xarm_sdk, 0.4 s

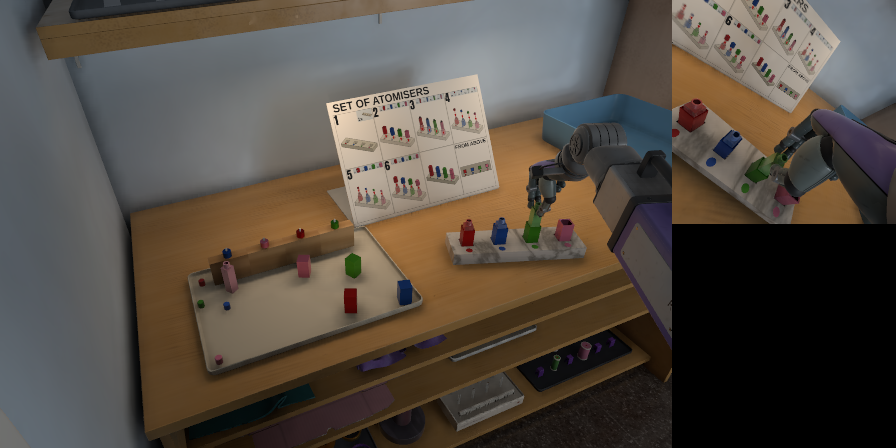R 554 -414 912, 1 -4 -100, 80 -60 4, 13, tips 15 31 122, 23 59 122, 7 59 123, -8 29 64, -17 31 56. Base. Camera 195 430 1466, 63 -52 -57, -66 -75 -5
arm.set_servo_cartesian([554.3, -413.7, 912.0, 177.9, 1.5, 53.1])
arm.set_gripper_position(120)
arm.move_thumb(15.0, 31.0, 121.6)
arm.move_index(23.1, 59.5, 122.2)
arm.move_middle(6.9, 58.8, 123.0)
arm.move_ring(-8.3, 28.5, 64.3)
arm.move_little(-17.0, 31.2, 56.5)
base.move(0.0, 0.0, 0.0)

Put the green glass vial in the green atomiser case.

arm.set_servo_cartesian([554.3, -413.7, 901.0, 177.8, 1.5, 53.1])
arm.set_gripper_position(0)
arm.move_thumb(15.9, 47.0, 116.4)
arm.move_index(21.8, 52.2, 120.0)
arm.move_middle(6.0, 49.7, 119.1)
arm.move_ring(-8.3, 28.8, 63.0)
arm.move_little(-16.2, 31.0, 58.1)
base.move(-0.2, 0.0, 0.0)
